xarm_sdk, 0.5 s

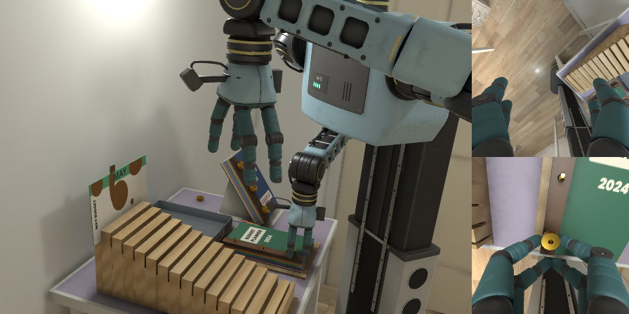R 96 -89 61, 0 0 -100, -57 -82 0, 21, tips 18 -18 131, 19 19 131, -19 8 128, -19 -6 128. L 415 219 443, 0 0 -100, 0 -100 0, 112, tips 19 66 131, 19 -66 131, -19 -66 131, -19 66 131. Base. Camera 681 778 663, -39 -86 -33, -92 40 6
right.set_servo_cartesian([95.7, -88.8, 60.9, 179.9, 0.1, -34.5])
right.set_gripper_position(157)
right.move_thumb(18.3, -17.9, 131.3)
right.move_index(18.6, 19.0, 131.3)
right.move_middle(-18.6, 8.2, 128.1)
right.move_ring(-18.6, -6.2, 127.8)
left.set_servo_cartesian([414.6, 218.9, 443.4, -180.0, 0.1, 0.0])
left.set_gripper_position(850)
left.move_thumb(18.6, 66.1, 131.0)
left.move_index(18.6, -66.1, 131.0)
left.move_middle(-18.6, -66.1, 131.0)
left.move_ring(-18.6, 66.1, 131.0)
base.move(0.0, 0.0, 0.0)

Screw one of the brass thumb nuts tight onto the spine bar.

right.set_servo_cartesian([94.7, -105.7, 61.1, 180.2, -0.2, 25.4])
right.set_gripper_position(251)
right.move_thumb(18.3, -24.2, 131.8)
right.move_index(18.6, 24.2, 131.4)
right.move_middle(-18.6, 22.3, 131.1)
right.move_ring(-18.6, -23.3, 131.2)
left.set_servo_cartesian([414.6, 218.4, 443.4, -179.9, 0.1, 0.0])
base.move(0.0, 0.2, 0.0)
